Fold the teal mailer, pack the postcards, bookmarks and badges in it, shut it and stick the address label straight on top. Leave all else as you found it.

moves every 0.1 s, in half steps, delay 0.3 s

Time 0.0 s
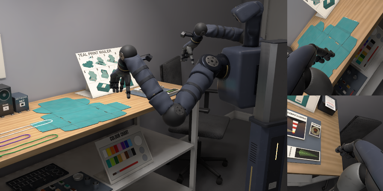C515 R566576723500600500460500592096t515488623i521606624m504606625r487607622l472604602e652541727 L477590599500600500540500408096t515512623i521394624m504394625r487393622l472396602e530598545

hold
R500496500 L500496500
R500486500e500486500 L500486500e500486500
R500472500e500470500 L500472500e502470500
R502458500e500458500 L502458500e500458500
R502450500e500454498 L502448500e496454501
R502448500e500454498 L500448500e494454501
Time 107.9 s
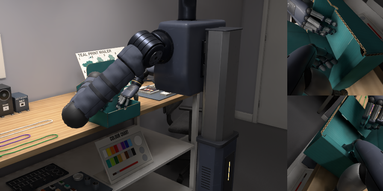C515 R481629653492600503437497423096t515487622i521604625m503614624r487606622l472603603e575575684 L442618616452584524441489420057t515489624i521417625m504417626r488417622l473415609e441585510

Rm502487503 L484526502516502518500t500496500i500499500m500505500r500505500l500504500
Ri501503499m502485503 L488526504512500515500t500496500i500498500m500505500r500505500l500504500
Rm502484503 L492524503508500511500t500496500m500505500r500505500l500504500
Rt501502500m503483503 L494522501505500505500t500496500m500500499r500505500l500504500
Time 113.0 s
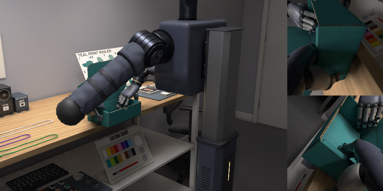C515 R481629653491600503437497423096t515488623i521606624m503603626r487606622l472603603e575575683 L436624614450571549432502427003t514451622i521433624m504433624r488433621l473431609e440577497

Rm501507500 L499544506
Rm502507500
hold
Rm502507500
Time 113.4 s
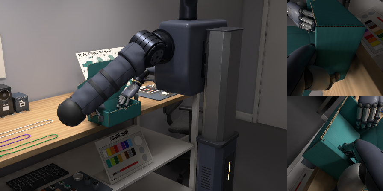C515 R481629653491600504437497423096t515488623i521606624m503604626r487606622l472603603e575575683 L436625614450571549432502427003t513451622i521433624m504433625r488432621l473431609e440578497

Rm502507500 Lt507469481i500513496m500509497
Rm502508500 L499530506t503486494i500505499m500504499r500502500
L499518508t500501500i500499500m500499500r500499500l500499500
L499510508t500502500i500498500m500498500r500498500l500498500
Rm501508501 L497504508498500502500t501502499i500496500m500496500r500496500l500496500
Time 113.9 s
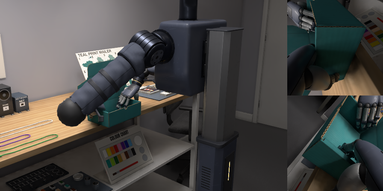C515 R481629653491600504436497423096t515488623i521606624m504605625r487606622l472603603e575575684 L436625614450572548432502426003t512451622i521433624m504433625r488432621l473431609e440578497

L497502506t501501499i500495500m500495500r500495500l500495500
R499524496 L496502503t501518501i500489501m500490501r500490500l500490500
R495508493507498489500 Lt502534500i500481501m500483500r500484501l500483500
R489488489509496491500m499507500 Lt503541500i500476501m500478501r500479500l500480497
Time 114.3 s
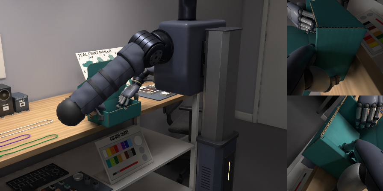C515 R481629654491600503436497423096t515488623i521606624m505606625r487606622l472603603e576575684 L437625615450573547432501427011t512456623i521431624m504431625r487430621l473429609e440578498

R484482498524496517500 Lt502533500i500474498m500474500r500474500l500480494
R483484510545500551500m499497500 Lt501525499i500474493m500476497r500473496l500481490
R490494517556500569500m499494500 L504498499t500514499i500485494r500483497l499487493
R490498517556498573500 L504498501i500495498m500494499r500495499l499495497
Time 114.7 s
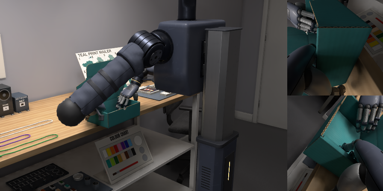C515 R481628653494600504437499422096t515488623i521606624m505613626r487606622l472603603e574575684 L436625615450573547432500427060t514487624i521411626m504413625r487413622l472410609e440578498

R479500523539498553500 L493500511i500503502m500502502r500503502l499500500
R467500528517500524500m500499500 L477502523t500501500i500506504m500504502r500505502
R455500538m500499500 L462504535i500506503
R451502543 L451504545500502500500i500504502r500502501
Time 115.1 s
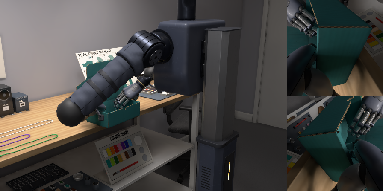C515 R476625657454581537438500422096t515488623i521606624m504608626r487606622l472603603e586577681 L437625615450572547432500426096t515511623i521388620m504390623r487388619l473396602e440578498

R450502547500502500500 L446502551500504500500
R448500551500504502500 L443498554
R446500549 L442500552500502500500
R450502547500502500500 L446502549500502500500
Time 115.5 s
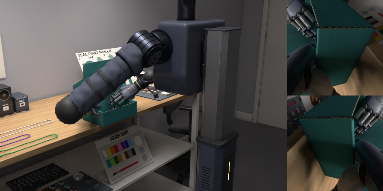C515 R467625664446572543438500422096t515488623i521606624m504607626r487606622l472603603e583578681 L430626622450573547432500427096t515512623i521394624m504393625r488393621l472398603e437578505

R461500537 L457502540500502500500
R473500526500502500500 L471500528500502500500
R495488507497502496500 L493488507496502497500
R515474488493500491500 L512472486491500491500
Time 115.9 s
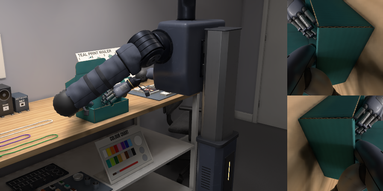C515 R456625675447572544436500423096t515488623i521606624m504607626r487606622l472603603e573575683 L418626633451573548430500428096t515512623i521394624m504393625r488393622l472398603e433576517

R526452480483500480500 L521452475484500482500
R529432476476500471500 L525434473474500473500
R534418481471500465500 L520420469467500466500
R539416489469500462500 L513414464465500464500
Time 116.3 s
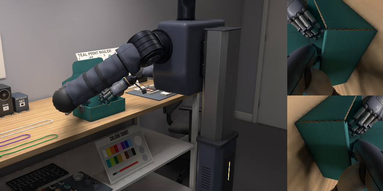C515 R453623678449574544435500424096t515488623i521606624m504607626r487606622l472603603e570573685 L415624636453575547429500429096t515512623i521394624m504393625r488393622l472398603e431574521

R532438496476500473500 L508436471475500475500
R516472498488500487500 L504472485
hold
L500500500
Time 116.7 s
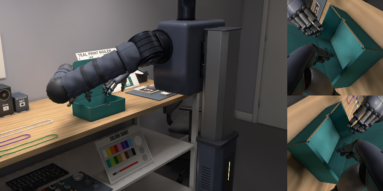C515 R462608673469591527435500424096t515488623i521606624m504607626r487606622l472603603e569563689 L420608628472592528430500429096t515512623i521394624m504393625r488393622l472398603e426564522

L500500500
hold
hold
L504500499
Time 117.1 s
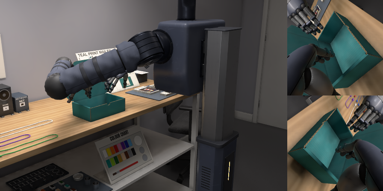C515 R464604672474594522435500424096t515488623i521606624m504607626r487606622l472603603e568561690 L421605626476594524430500429096t515512623i521394624m504393625r488393622l472398603e425562522

hold
hold
R482536500514502514500t500499499i500502499m500502498r500503498l500504498 L514528496486502484500t500499500i500501500m500501500r500502500l500502501
R466572502526504529500t500493496i500507496m500506496r500507496l500507496 L527556492470504470500t500491501i500510501m500509500r500510500l500509504
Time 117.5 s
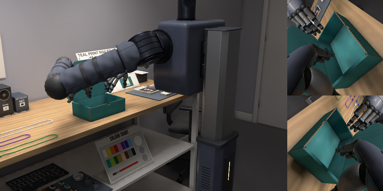C515 R464604672474594522435500424096t515488623i521606624m504607626r487606622l472603603e568561690 L421604626476594524430500429096t515512623i521394624m504393625r488393622l472398603e425562522

R465588509531502536500l500506495 L533568492463502463500t500489501i500510501m500511500r500512500l500511505
R470580518529500537500l500504497 L531564488463500463500t500487501i500512500m500513500r500511500l500508503
R478562517524500529500l500503498 L526554484468500468500t500487500i500512500m500513500r500512500l500504501
R481542513517500520500 L520542485472500473500t500493500i500503500m500502500r500506500l500499500
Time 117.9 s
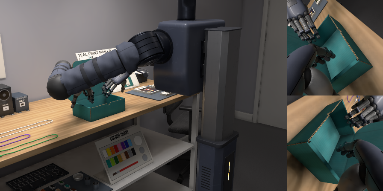C515 R459613673463587533434500425096t515484621i521610622m504610623r487611619l472608600e569565688 L425612624490599511428500430092t515507624i521401625m504399625r488400622l473406607e425564527

R483522510509496511500 L517524488484498484500t501478499i500511500m500506500r500506500l499499499
R483512508504492503500 L517510490495492495500t500496500i500502500m500501500
R477504511502482500500 L523502491500482500500t500484499i500510500m500507500r500502500
R474502514500474498500 L529500492500472502500t499508500i500498500m500502500
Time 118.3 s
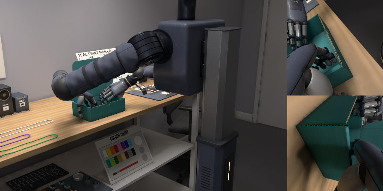C515 R453624677448573545434500425096t515481619i521613620m504613622r487613618l472610598e571574684 L431623621513598488429501430068t515493624i521412625m504410625r488412622l473413610e428568537

R468498516500468500500 L534500496500468500500l499496499e498500456
R463498513500464500500 L538500497500466500500i501495500
R463498509500464500500 L538500499500466500500i501497500
R466498504498468502500 L534500502500468500500l499497499
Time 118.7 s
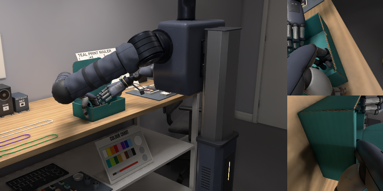C515 R448625680442572538446501416096t515481619i521613620m504613622r488614618l472611598e565570686 L437623619514598489440500420053t515484624i521417625m504415625r488414622l473415610e428569531

R474500501500476502500 L527500503500474500500
R484498500500482500500 L516496502500482500500i500501500
R504484497497490492500 L503480504503492508500
R524468495496498482500e507462523 L488462504506498517500
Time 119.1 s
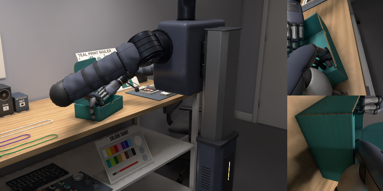C515 R441625681434572522468500405096t515481619i521613620m504613622r487614618l472611598e555572683 L444623619517598493461500408062t515491624i521414625m504415625r488414622l472411609e428570524

R535444493494500471500 L484430500510500527500
R537426493489500461500 L487408494510498527500
R542412496488500455500 L506412467506492517500
R548412498488504455500 L526430440501488504500
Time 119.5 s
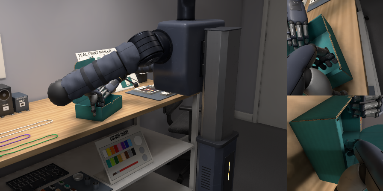C515 R443621680439578517474500404096t515481619i521613620m504613622r487614618l472611598e551569683 L443618620509600497466500406062t515491624i521415625m504415625r488414622l472412609e428568521

R564430479485522466500e536446528 L538440424500484498500
R579456457485542476500e581464530 L540442424499484496500
R592470446486552484500e600470527 L542442424497484496500
R591470444486554486500 L541444430497484496500
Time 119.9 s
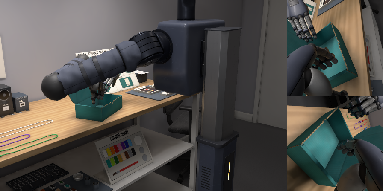C515 R453604679465593510471500404096t515481619i521613620m504613622r487614618l472611598e550555689 L445601612499600500473500404062t515491624i521415625m504415625r488414622l472412609e425560513

R587470444484554486500 L525466456
R585472442484554486500 L506488485
R585474444484552484500 L498500500498500498500
R586472446484552484500
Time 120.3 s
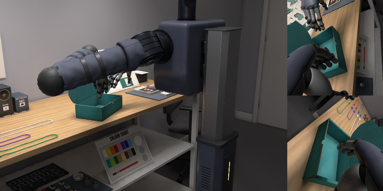C515 R472597667481598511438496422096t515481619i521613620m504613622r487614618l472611598e569548694 L454589597500600501484501401062t515491624i521415625m504415625r488414622l472412609e427552498

R588472446486554484500
R582472449486552486500
R550482467491532491500
R517494488
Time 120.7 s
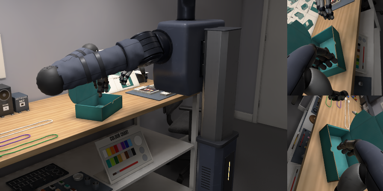C515 R488592657493600506415497448096t515481619i521613620m504613622r487614618l472611598e587542695 L454588596501600500485500401062t515491624i521415625m504415625r488414622l472412609e427551496

R500502498
hold
hold
hold
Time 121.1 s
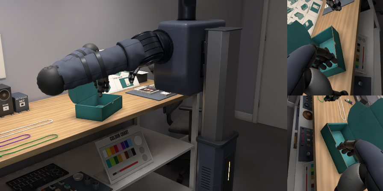C515 R500588649499600501405499470096t515481619i521613620m504613622r487614618l472611598e595540693 L454588596501600500485500401062t515491624i521415625m504415625r488414622l472412609e427551496

R502498498 L502498498
hold
hold
hold
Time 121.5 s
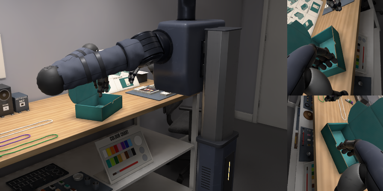C515 R500588649500600500405500470096t515481619i521613620m504613622r487614618l472611598e595540693 L454588596501600500485500401062t515491624i521415625m504415625r488414622l472412609e427551496

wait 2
B500500496
B500500489
B500500481
B500500473
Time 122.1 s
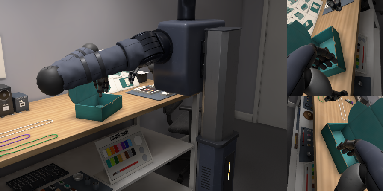C515 R500588649500600500405500470096t515481619i521613620m504613622r487614618l472611598e595540693 L454588596501600500485500401062t515491624i521415625m504415625r488414622l472412609e427551496

R502500502500502500500 B500500465
L502500502 B500500458
B500500452
R502500500 B500500445
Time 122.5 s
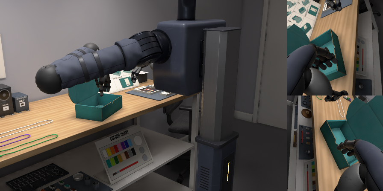C515 R503588651500600500404500473096t515481619i521613620m504613622r487614618l472611598e601540691 L455588599501600500481500402062t515491624i521415625m504415625r488414622l472412609e425551502

B500500439
B500500434
L502498502 B500500429
B500500425
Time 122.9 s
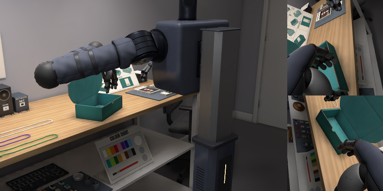C515 R516588657500600500401500487096t515481619i521613620m504613622r487614618l472611598e619540683 L461588612501600499468500405062t515491624i521415625m504415625r488414622l472412609e418551521

B500500421
B500500419
R502498500 B500500416
B500500415
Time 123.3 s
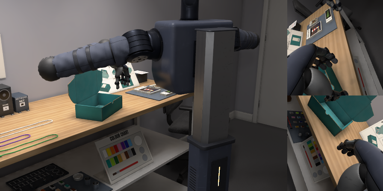C515 R539588662500600500400500509096t515481619i521613620m504613622r487614618l472611598e643540666 L476588631501600499448500415062t515491624i521415625m504415625r488414622l472412609e413551549

B500500414
B500500414
B500500415
B500500417
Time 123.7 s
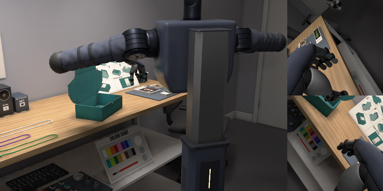C515 R564588662500600500406500533096t515481619i521613620m504613622r487614618l472611598e666540640 L496588647501600499428500430062t515491624i521415625m504415625r488414622l472412609e414551583

B500500419
B500500422
B500500425
B500500430
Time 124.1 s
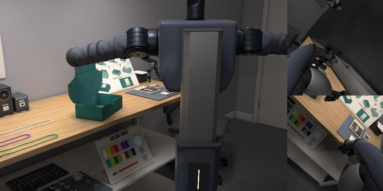C515 R590588655500600500417500556096t515481619i521613620m504613622r487614618l472611598e683540609 L519588658500600499413500450062t515491624i521415625m504415625r488414622l472412609e425551617

B500500435
R498500500 B500500441
B500500447
L498500500 B500500453
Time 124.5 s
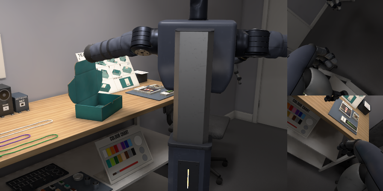C515 R610588644500600500431500573096t515481619i521613620m504613622r487614618l472611598e690540578 L542588663500600499404500471062t515491624i521415625m504415625r488414622l472412609e441551643

B500500460
B500500468
R498500500 L498500500 B500500476
B500500483
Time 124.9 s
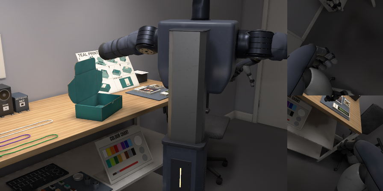C515 R623588634500600500444500583096t515481619i521613620m504613622r487614618l472611598e692540556 L558588663500600499401500486062t515491624i521415625m504415625r488414622l472412609e455551660

L496500501 B500500491
B503500497
R498500500 B513500500
B526500500
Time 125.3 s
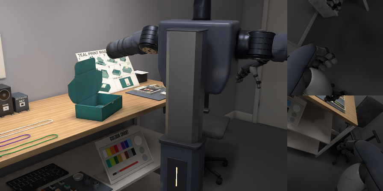C515 R628588628500600500451500587096t515481619i521613620m504613622r487614618l472611598e691540545 L566588662500600499400500494062t515491624i521415625m504415625r488414622l472412609e463551667

B540500500
B550500499
B558500499
B562500499
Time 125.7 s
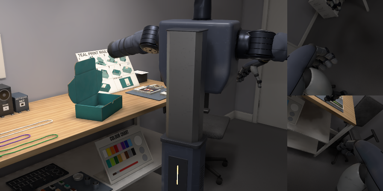C515 R630588631500600501451500587096t515481619i521613620m504613622r487614618l472611598e693540549 L568588665500600500400500495062t515491624i521415625m504415625r488414622l472412609e466551672

B563500499
B559500499
B553500499
B543500499
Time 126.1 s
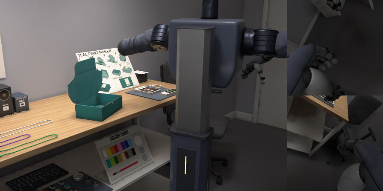C515 R642588653500600500451500587096t515481619i521613620m504613622r487614618l472611598e705540569 L581588687500600499400500495062t515491624i521415625m504415625r488414622l472412609e478551693

B531500499
B517500499
B506500501
B500500506
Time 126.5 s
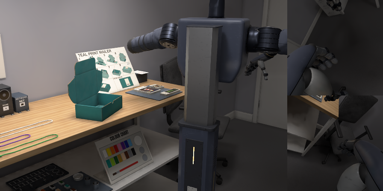C515 R654589673500600500452500588096t515481619i521613620m504613622r487614618l472611598e715540589 L592589708500600499400499495062t515491624i521415625m504415625r488414622l472412609e489551713

B499500512
L500500500 B499500519
B500500525
B500500531
